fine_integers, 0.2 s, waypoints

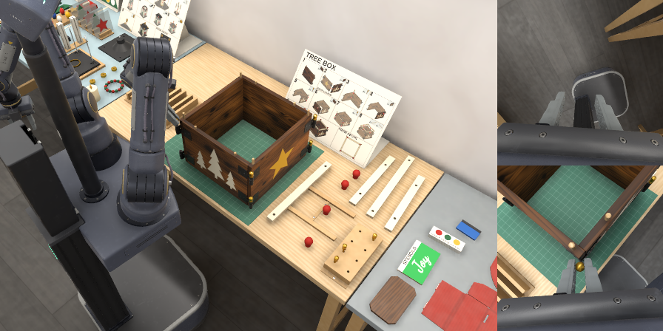R 324 54 221, 36 -28 -89, -62 -79 -1, 13. L -71 424 163, 0 0 -100, 92 -38 0, 46. Base. Camera -237 -948 1313, 43 48 -77, 75 -66 1
32407,5365,22141,27564,-9527,6714,1256,-7086,42421,16258,26073,17470,9,4590,0,0,0

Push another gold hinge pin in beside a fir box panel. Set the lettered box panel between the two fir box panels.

32409,5399,21144,27554,-9537,6719,0,-7085,42429,16258,26072,17470,6,4590,16,-13,-2
